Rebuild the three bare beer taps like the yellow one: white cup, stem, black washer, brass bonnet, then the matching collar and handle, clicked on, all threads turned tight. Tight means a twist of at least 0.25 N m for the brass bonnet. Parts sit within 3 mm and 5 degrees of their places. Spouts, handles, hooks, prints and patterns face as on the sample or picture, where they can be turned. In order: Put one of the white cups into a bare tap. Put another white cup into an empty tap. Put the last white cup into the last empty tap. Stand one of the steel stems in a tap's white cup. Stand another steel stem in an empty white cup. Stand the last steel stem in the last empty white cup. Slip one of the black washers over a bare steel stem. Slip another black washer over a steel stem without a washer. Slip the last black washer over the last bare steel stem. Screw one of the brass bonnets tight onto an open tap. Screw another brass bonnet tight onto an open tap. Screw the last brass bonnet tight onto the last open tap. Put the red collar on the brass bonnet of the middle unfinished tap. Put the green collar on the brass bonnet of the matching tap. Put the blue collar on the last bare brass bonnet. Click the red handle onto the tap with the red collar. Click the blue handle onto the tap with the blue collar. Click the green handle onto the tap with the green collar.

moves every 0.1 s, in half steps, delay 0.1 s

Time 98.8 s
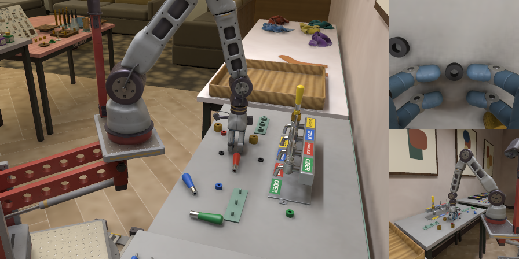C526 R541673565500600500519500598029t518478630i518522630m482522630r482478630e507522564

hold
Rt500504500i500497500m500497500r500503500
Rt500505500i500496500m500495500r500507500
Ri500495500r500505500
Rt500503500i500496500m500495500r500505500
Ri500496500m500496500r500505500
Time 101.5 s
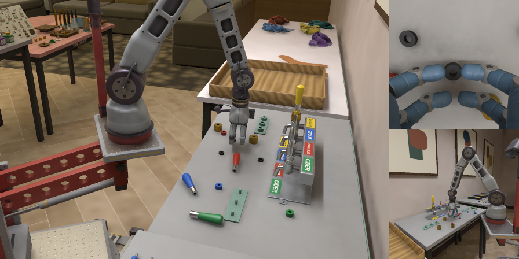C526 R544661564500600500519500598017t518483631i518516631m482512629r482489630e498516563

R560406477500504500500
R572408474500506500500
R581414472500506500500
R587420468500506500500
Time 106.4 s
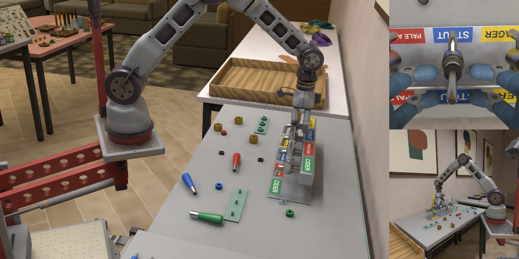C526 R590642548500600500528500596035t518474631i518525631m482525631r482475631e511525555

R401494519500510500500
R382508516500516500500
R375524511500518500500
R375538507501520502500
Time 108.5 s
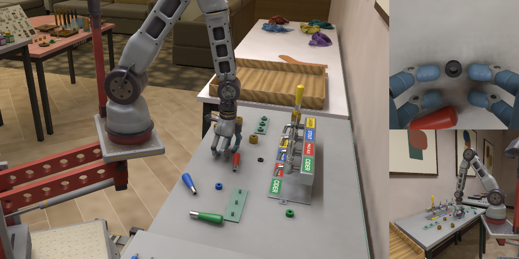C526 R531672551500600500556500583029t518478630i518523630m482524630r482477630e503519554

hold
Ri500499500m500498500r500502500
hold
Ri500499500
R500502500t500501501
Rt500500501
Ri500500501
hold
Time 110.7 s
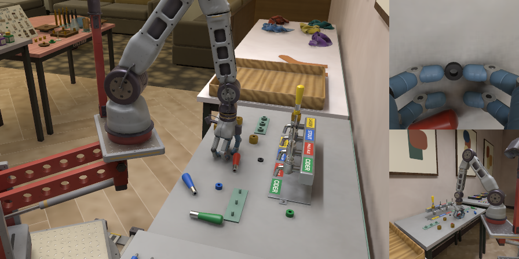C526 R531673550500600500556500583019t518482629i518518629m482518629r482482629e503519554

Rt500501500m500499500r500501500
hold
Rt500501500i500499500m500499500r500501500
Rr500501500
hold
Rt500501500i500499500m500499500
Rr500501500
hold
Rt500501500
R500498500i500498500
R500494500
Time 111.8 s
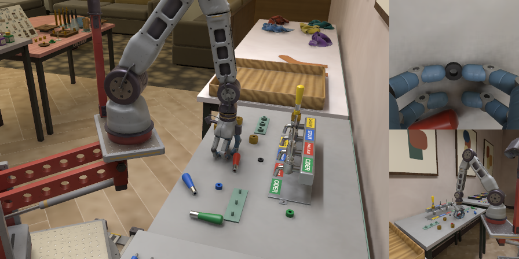C526 R531673550500600500556500583017t518483629i518516629m482516629r482484629e503519554

R502486499t500501500m500499500
R506468498t500502500r500501500
R512446492500498500500
R530424481500496500500
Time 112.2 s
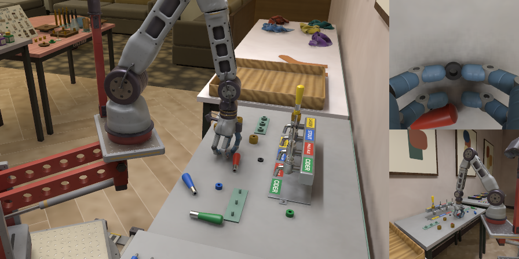C526 R531669550500600500556500583016t518484630i518516630m482516629r482485629e499517554

R552408471501494502500i500497499m500499500
R567406463499488502500
R578410458498484501500r500501500
R587416454500482500500
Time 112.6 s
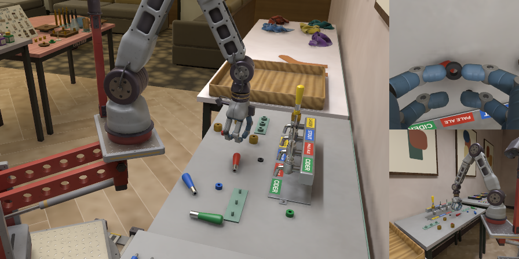C526 R542650545500600500551500586016t518484630i518516630m482515629r482485629e487511554

R590424451500482500500
R594432448500482500500
R598440448500482500500
R602454449500484500500
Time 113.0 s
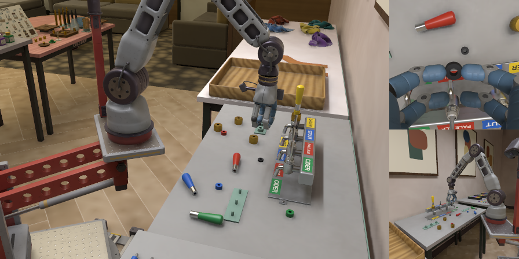C526 R561633534500600500539500592016t518484630i518516630m482514629r482486629e489512551

R599470452499486498500
R577494462499490498500
R553510475
R528510490
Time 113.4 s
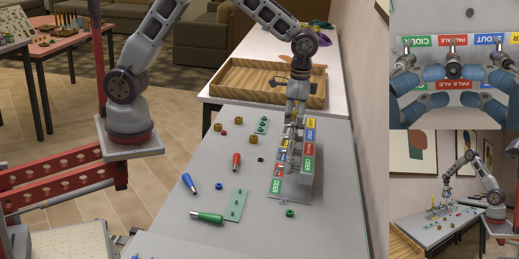C526 R581627524500600500529500596016t518484630i518516630m482514629r482486629e501519546

R510504497
hold
hold
R500504500
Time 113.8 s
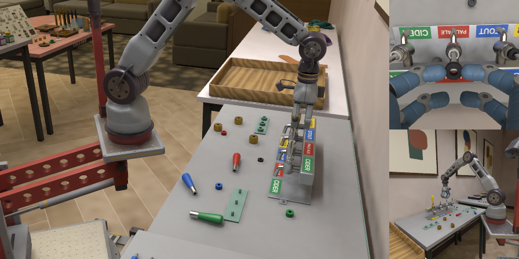C526 R585628523500600500529500596016t518484630i518516630m482514629r482486629e504522545

R502510499
R504514499
R502516499
R500520500
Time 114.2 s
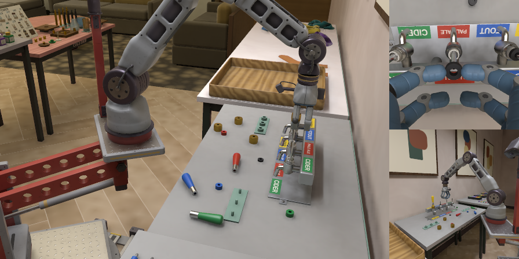C526 R586630522500600500529500596016t518484630i518516630m482514629r482486629e506523545

R498524501
R500530500
R500534500
R500536500
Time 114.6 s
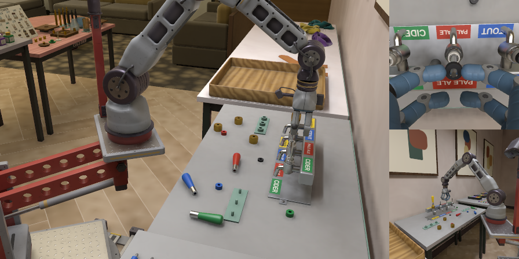C526 R586635523500600500529500596016t518484630i518516630m482514629r482486629e507524544

R500536500
R500528500
R500516500
hold
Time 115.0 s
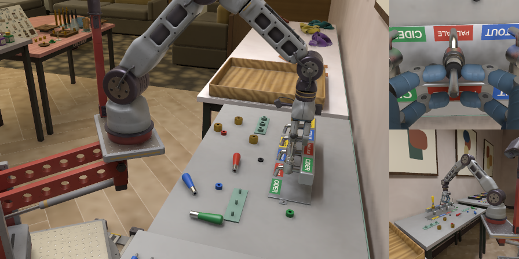C526 R586643523500600500529500596016t518484630i518516630m482514629r482486629e510527543

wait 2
Ri500499500
Rt500500499i500499500
Rt500499500i500501500m500501500r500499500
hold
Rt500499500i500502500m500502500r500498500
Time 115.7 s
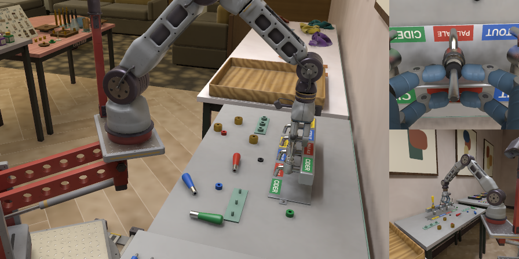C526 R586643523500600500529500596017t518483630i518516630m482514629r482486629e510527543

Rt500498500i500502500m500502500r500498500
Rt500495500i500505500m500505500r500494500
Rt500492501i500508500m500509501r500491501
Rr500491501
Rt500496500m500506501r500494501
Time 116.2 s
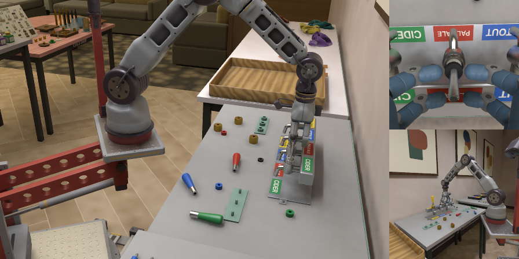C526 R586643523500600500529500596030t518477631i518522630m482521630r482479629e510527543

hold
hold
hold
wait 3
R489494505
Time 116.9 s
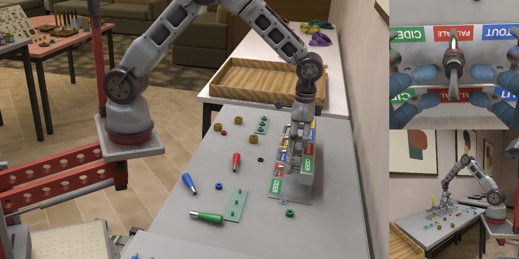C526 R586643523500600500529500596035t518474630i518526630m482525630r482475630e510527543

R471484514
R454474523500518500500
R447474527501546502500
R447478527501566502500
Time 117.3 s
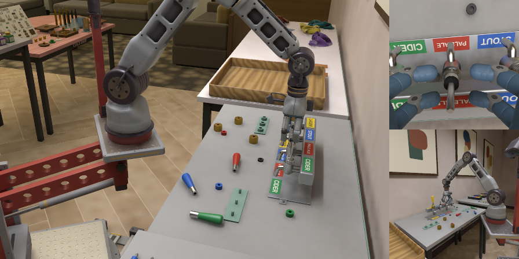C526 R577639527500600500544500590035t518474630i518526630m482525630r482475630e503520546

R455486525500574500500
R461492523500574500500
R463494523502576501500
R461498525502576501500
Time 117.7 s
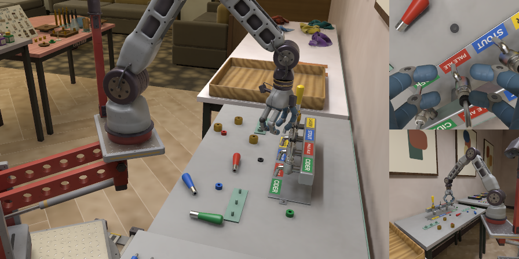C526 R569636531500600500581500559035t518474630i518526630m482525630r482475630e497516549

R461502525500576500500
R463508525500576500500
R466516522500576500500
R470524521500576500500
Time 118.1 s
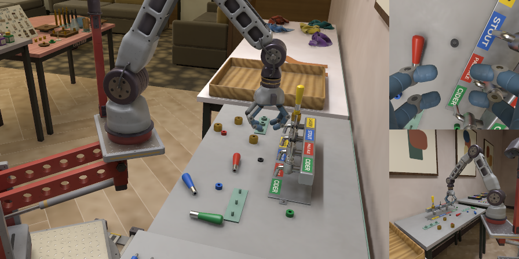C526 R560637537500600500600500505035t518474630i518526630m482525630r482475630e491513552

R474530519502576499500
R481536515502576499500
R487542512501576502500
R492544508501576502500
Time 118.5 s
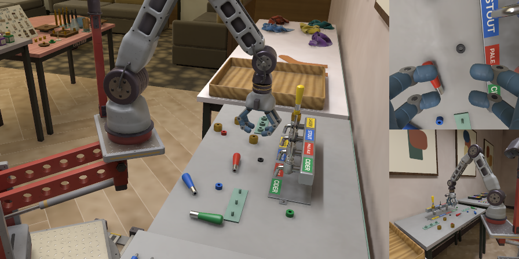C526 R555646541500600500582500443035t518474630i518526630m482525630r482475630e492513553

R498544507500576500500
R501546504500576500500
R502548501500576500500
R506550500499566498500
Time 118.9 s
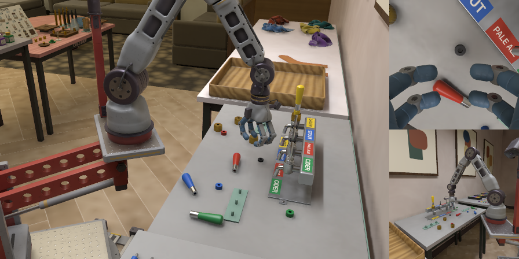C526 R555656542499600500538500407035t518474630i518526630m482525630r482475630e499517552

R508550500499546498500
R508538498500526500500
R504518499
hold
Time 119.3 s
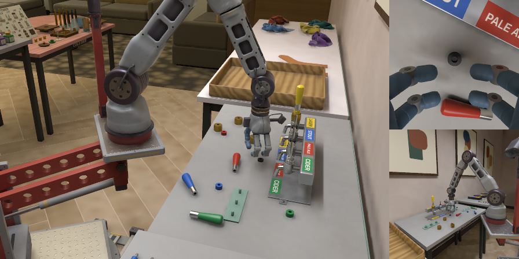C526 R556664541499600500516500401035t518474630i518526630m482525630r482475630e505521551

hold
hold
R502518499t500503500i500497500m500497500r500502500
R502536499500502500500t500504499i500497499m500497499
R502542499t500502500i500499500m500499500r500501500
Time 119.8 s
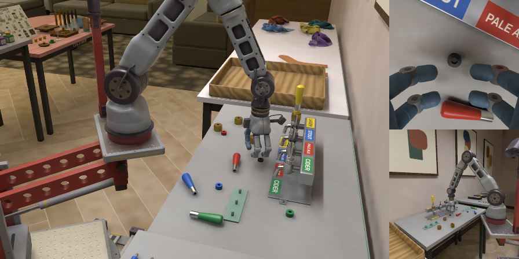C526 R556667542500600500516500401033t518476630i518525630m482524630r482476630e508524550

R500536500i500499500m500499500
R500522500t500501500i500498500m500498500r500502500
Rt500501500
R500500500t500499500i500499500m500500501r500501500
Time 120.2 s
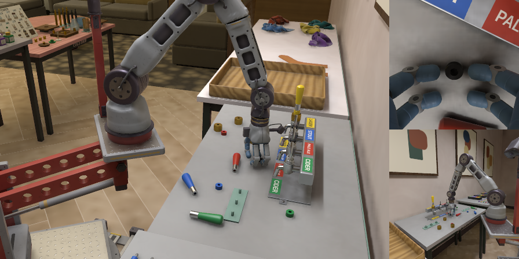C526 R556673541499600500515500401030t518477630i518523630m482523630r482476630e512527549

Rt500499501
Ri500501501
R500502500
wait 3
Rm500501500
hold
hold
Rt500504500i500497500m500497500r500503500
Rt500505500i500495500m500493500r500506500
Rr500509500
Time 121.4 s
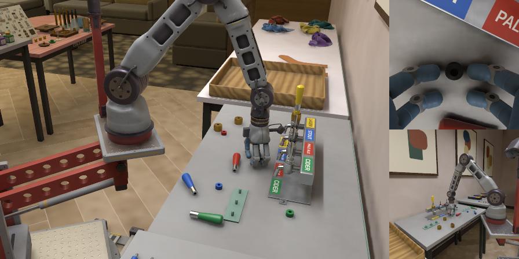C526 R556673541500600500515500401026t518479630i518521630m482521630r482479630e512527549

R500500500t500503500i500495500r500504500
Rt500502500i500495500m500496500r500504500
Rt500502500i500495500m500496500r500503500
Rt500499500i500499500m500499500r500501500
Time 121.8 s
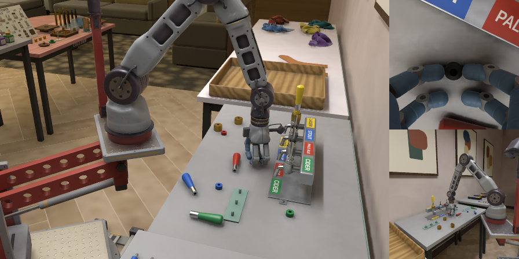C526 R556673541500600500515500401017t518483630i518516631m482515630r482485630e512527549

Rt500500499i500498499m500499499r500501499
hold
Rt500503499i500497499m500498499r500503499
hold
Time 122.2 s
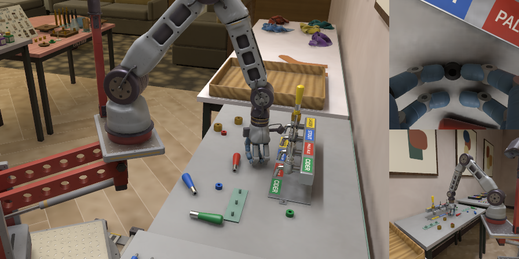C526 R556673541500600500515500401017t518482630i518515630m482513629r482487629e512527549

Rm500498500r500502500
Ri500497499
R500498500
R500492500
R495476497
